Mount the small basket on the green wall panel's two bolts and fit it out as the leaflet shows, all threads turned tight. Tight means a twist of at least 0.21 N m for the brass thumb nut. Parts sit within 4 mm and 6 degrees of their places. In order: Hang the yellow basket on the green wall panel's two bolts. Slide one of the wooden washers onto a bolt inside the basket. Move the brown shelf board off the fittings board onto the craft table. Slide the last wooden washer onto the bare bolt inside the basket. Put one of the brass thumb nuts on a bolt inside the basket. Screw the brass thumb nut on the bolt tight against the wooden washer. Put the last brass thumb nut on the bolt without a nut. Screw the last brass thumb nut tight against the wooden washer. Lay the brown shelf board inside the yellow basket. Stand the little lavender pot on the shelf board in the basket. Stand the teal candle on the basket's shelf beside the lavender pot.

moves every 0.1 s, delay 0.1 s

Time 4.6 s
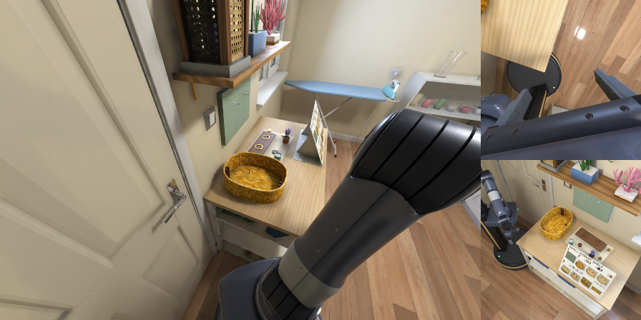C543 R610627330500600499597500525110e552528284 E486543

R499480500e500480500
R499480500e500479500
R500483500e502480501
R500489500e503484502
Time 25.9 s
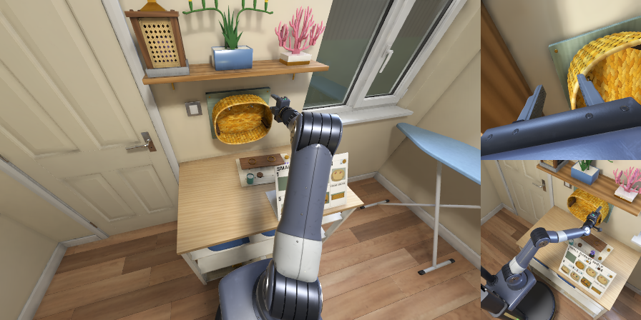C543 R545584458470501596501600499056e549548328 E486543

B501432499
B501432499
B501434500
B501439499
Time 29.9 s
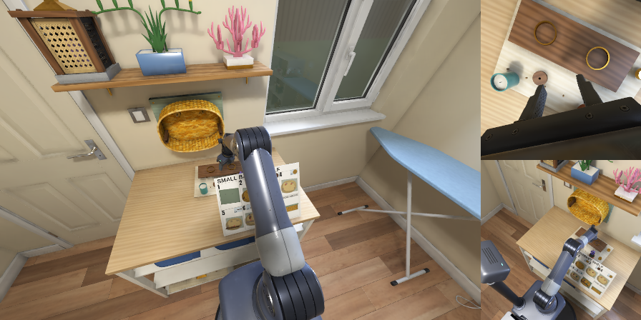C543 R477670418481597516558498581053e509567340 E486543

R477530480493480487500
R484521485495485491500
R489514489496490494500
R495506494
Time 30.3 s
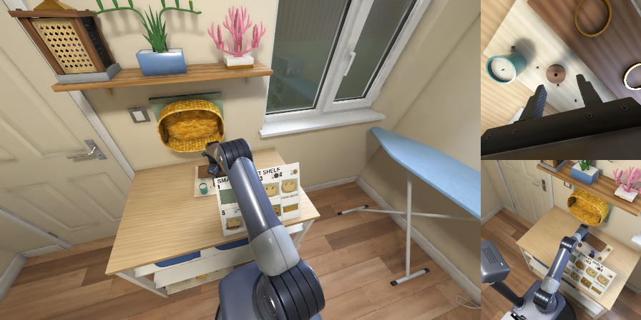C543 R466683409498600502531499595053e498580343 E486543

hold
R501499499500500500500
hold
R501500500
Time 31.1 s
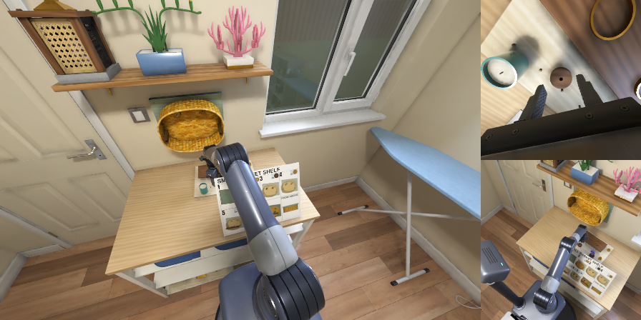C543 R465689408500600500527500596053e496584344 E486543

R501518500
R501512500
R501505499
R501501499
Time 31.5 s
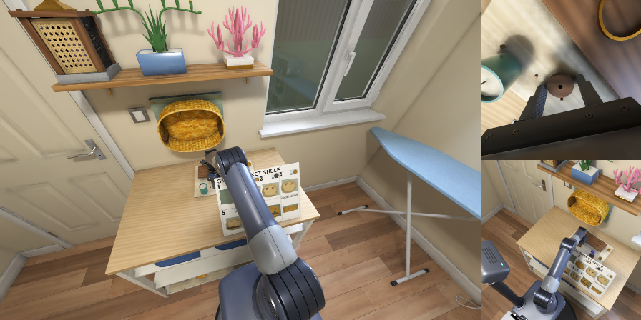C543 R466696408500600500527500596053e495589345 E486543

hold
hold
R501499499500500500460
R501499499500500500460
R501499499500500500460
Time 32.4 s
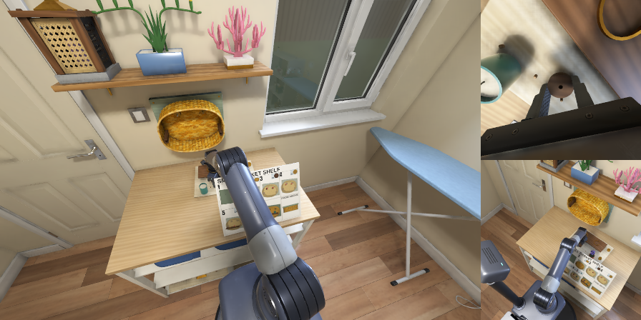C543 R466697408501600500527500596038e495589345 E486543

R500485499
R500473501502501502500
R501461505504503504500
R499456510508506507500
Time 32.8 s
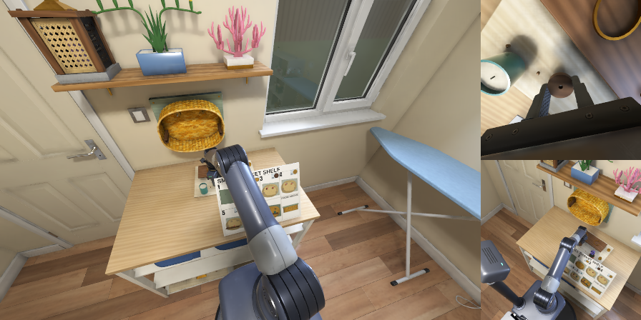C543 R466691408499600501528499596038e496584344 E486543

R495458514513510512500
R493460516516512515500
R492459518516512516500
R492460518516512515500
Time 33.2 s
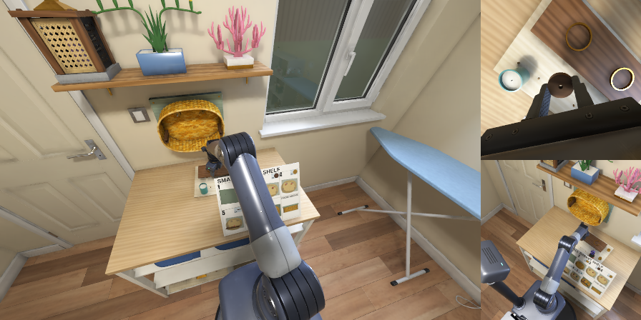C543 R463672414485597520542488590038e501568338 E486543

R492460518517512515500
R493460517517512515500
R495459518517513515500
R497459517517513515500
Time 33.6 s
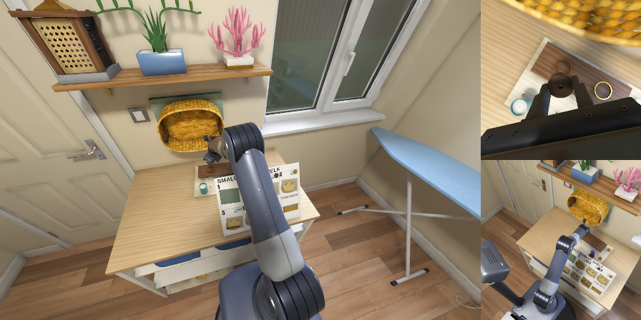C543 R460655423470583547561479576038e504558331 E486543

R498460516517512514500
R499459516518511514500
R498459515518511514500
R498458514517510515500
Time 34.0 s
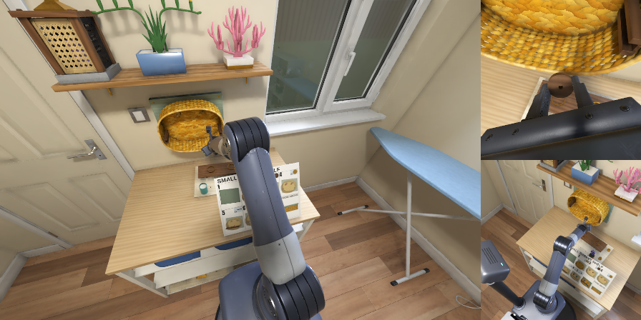C543 R458638430466561572578476558038e506551326 E486543

R496457513518509516500
R495457512518508517500
R495457510517508517500
R496458509516508516500
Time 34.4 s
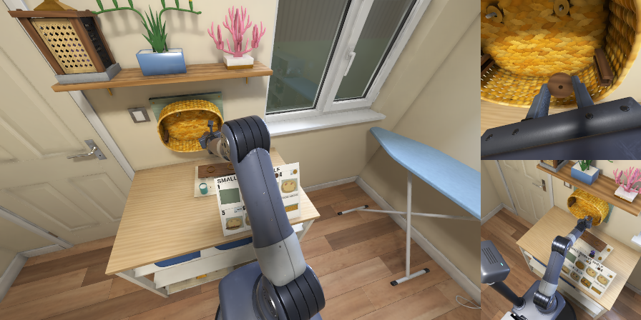C543 R456620436466531589590483540038e505550324 E486543

R498464508514508514500
R499472507511507512500
R500481504508505509500
R501488502505503505500
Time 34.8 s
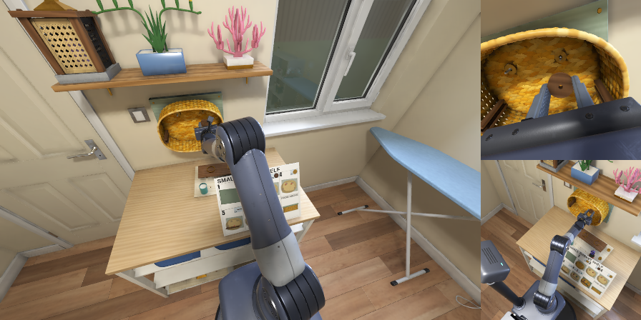C543 R455605440473505596596497527038e502551324 E486543

hold
hold
hold
hold
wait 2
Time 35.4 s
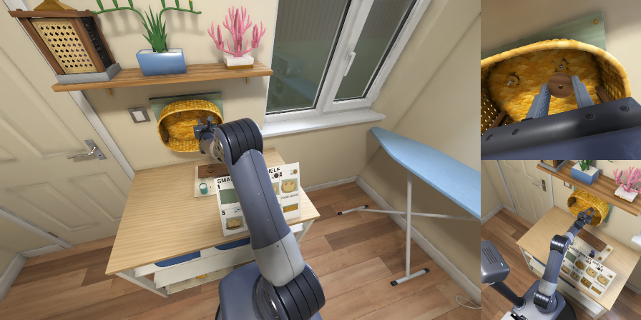C543 R455602441476500597597500524038e501551324 E486543

hold
R500498507
R498498517
R496498526
R494497530
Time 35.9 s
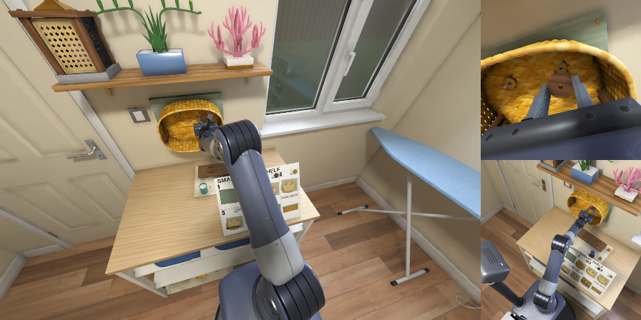C543 R454602446476500597597500524038e501554326 E486543

R495498526500499500500
R496499518
R498498510
R499499506
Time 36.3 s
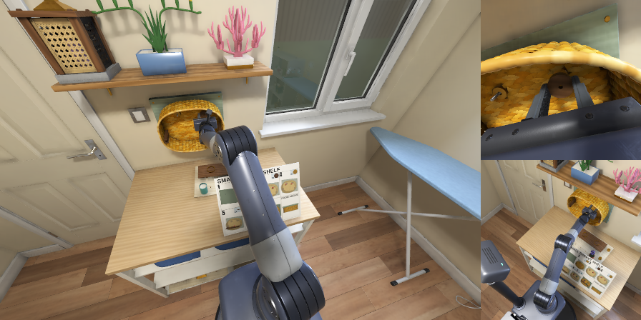C543 R451601457475500597597500525038e499561332 E486543

R500499504
R501499503
R501498503
R500499503
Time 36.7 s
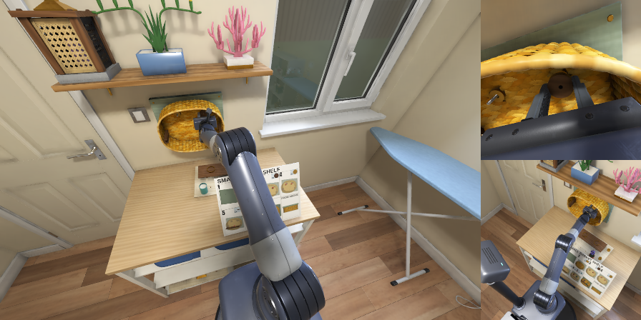C543 R451601459475500597597500525038e499563334 E486543

hold
hold
hold
hold
R500499504
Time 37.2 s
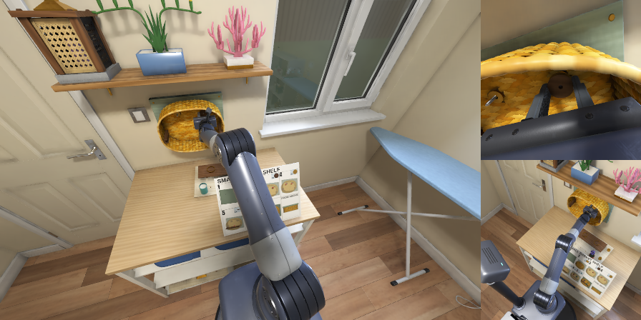C543 R451601460475500597597500525038e499564334 E486543

R499499508
R499499509
R499499508
R499498506
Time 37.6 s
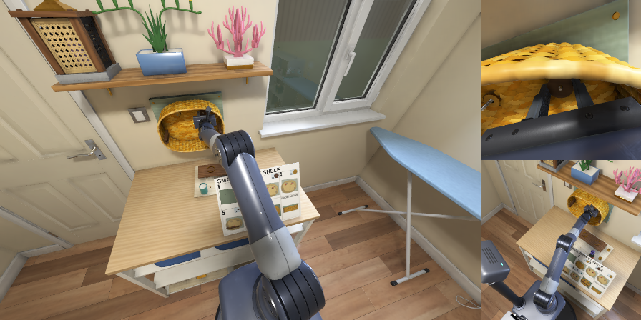C543 R450601463475500597597500525038e498567336 E486543

R500499504
hold
hold
hold
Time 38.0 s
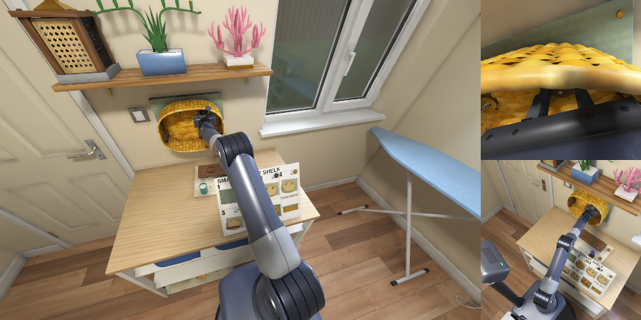C543 R449601465475500597597500525038e498569337 E486543

R501498499
R501498499500500500514
hold
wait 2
R502499497
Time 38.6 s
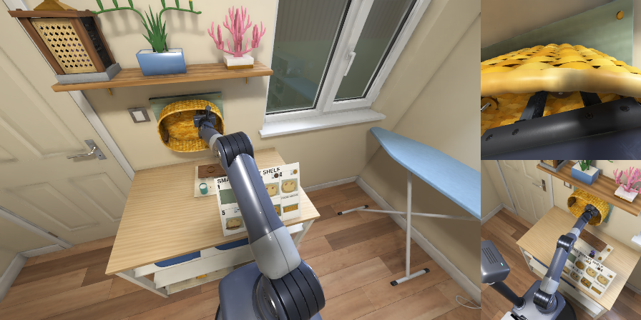C543 R449601465475500597597500525052e498569337 E486543

R504499490
R506499481
R509499468
R512499458
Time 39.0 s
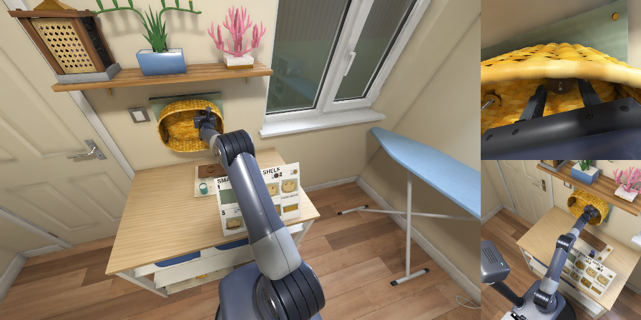C543 R450601461475500597597500525052e499565335 E486543

R513499455
R512499458
R509499467
R506499478
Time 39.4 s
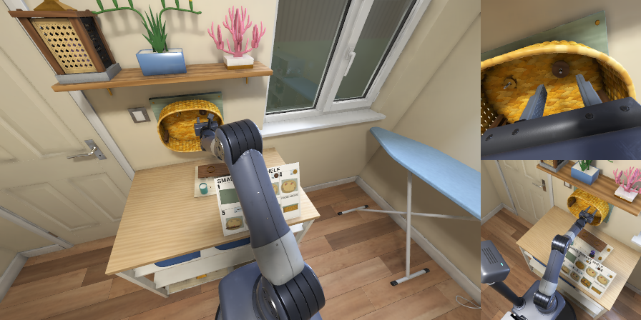C543 R454601445475500597597500525052e502552325 E486543

R504500489
hold
hold
hold
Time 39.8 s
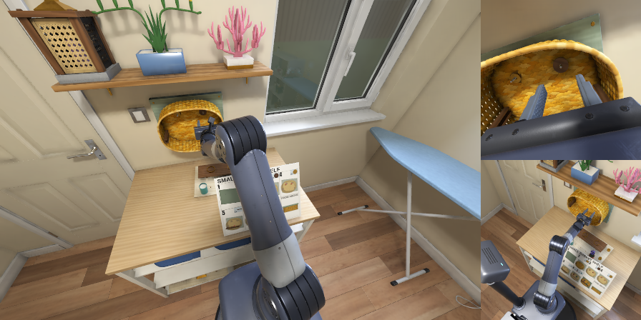C543 R456601437475500597597500525052e503549322 E486543

hold
hold
hold
hold
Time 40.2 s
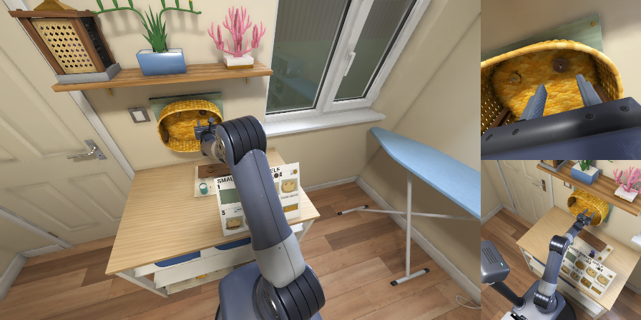C543 R456601437475500597597500525052e503549322 E486543

hold
hold
R505507498497499500516
R511518496494498499500
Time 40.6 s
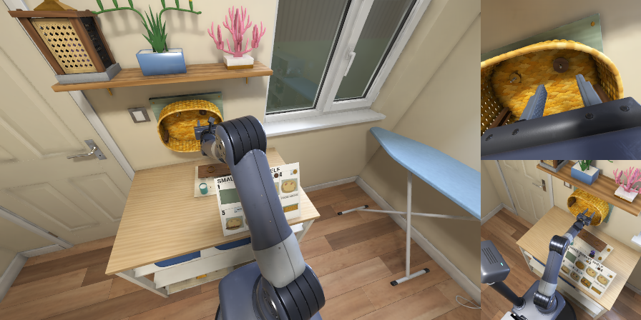C543 R456601437475500597597500525052e503549322 E486543

R516530494490497498500
R520542492486496497500
R523551491483496497500
R525555492481497496500
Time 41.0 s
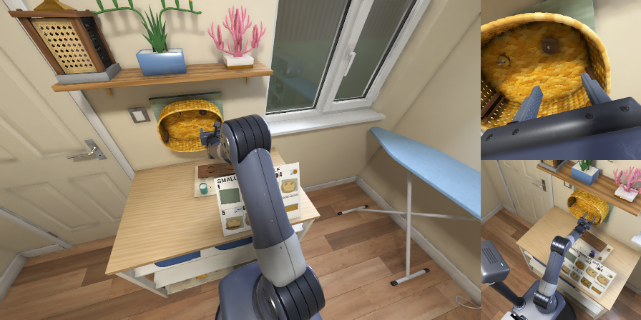C543 R462614435471515594596501529068e506548323 E486543

R525557496480499495500
R526557499479501495500
R526557502478503495500
R526555505478504494500
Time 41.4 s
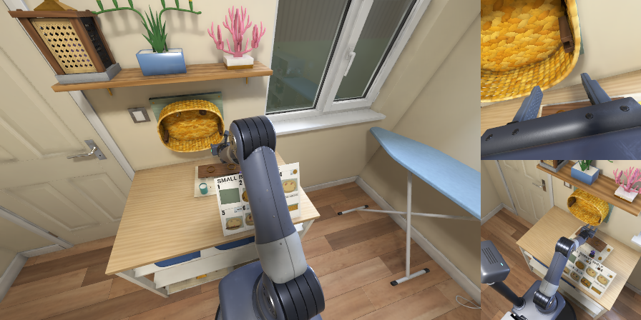C543 R473640433471544585595504530068e510552328 E486543

R523554506477505494500
R521552505478505494500
R520548502480505494500
R518542500484505494500
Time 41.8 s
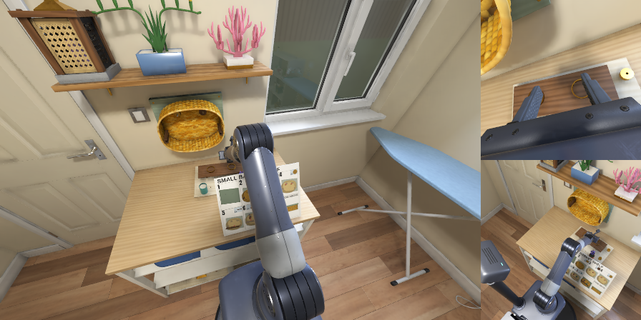C543 R482661435480569569597505523068e511563338 E486543

R514530500489504495500
R510519499493502496500
R506508499
hold
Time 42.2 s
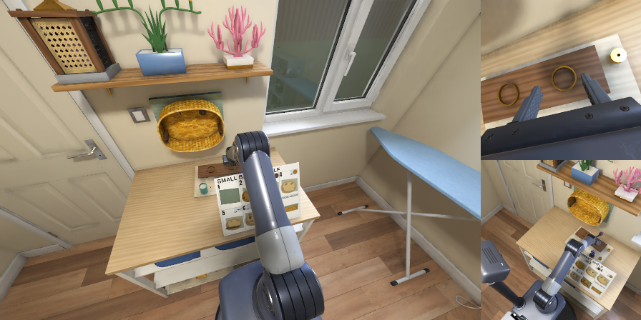C543 R489678436491584553599501516068e511572344 E486543

R501499499
hold
hold
hold
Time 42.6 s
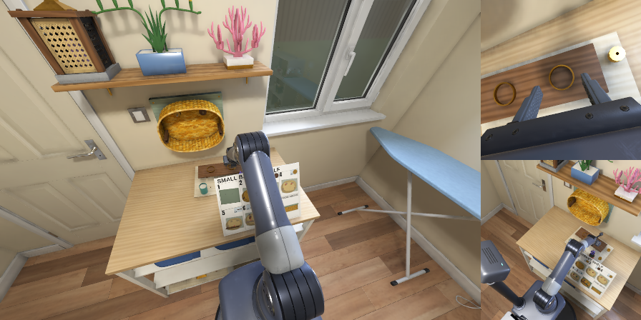C543 R489679436491585552599500516068e511572344 E486543

hold
hold
hold
hold
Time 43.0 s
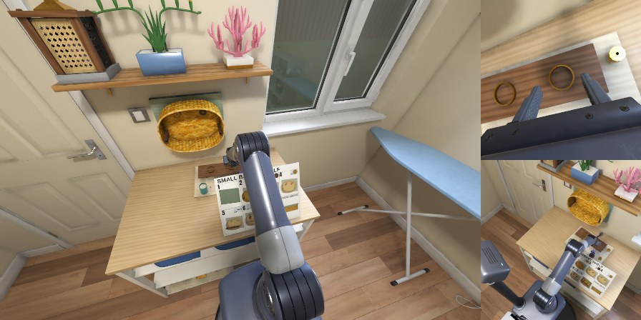C543 R489679436491585553599500516068e511572344 E486543

hold
hold
hold
hold
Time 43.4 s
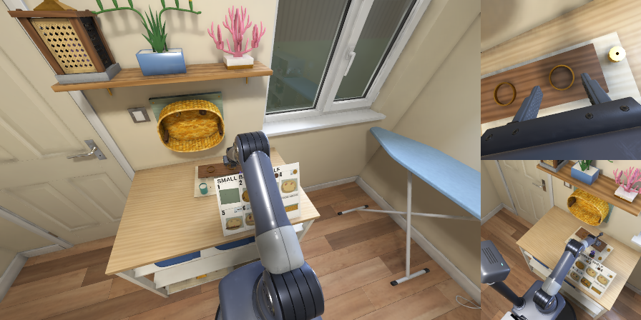C543 R489679436491585553599500516068e511572344 E486543

hold
hold
R500506504
R498513508
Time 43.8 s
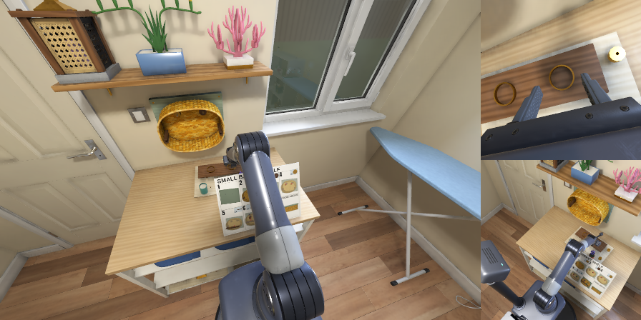C543 R489679436491585553599500516068e511572344 E486543

R498519511500499500500
R497520512
R498517510
R499511507
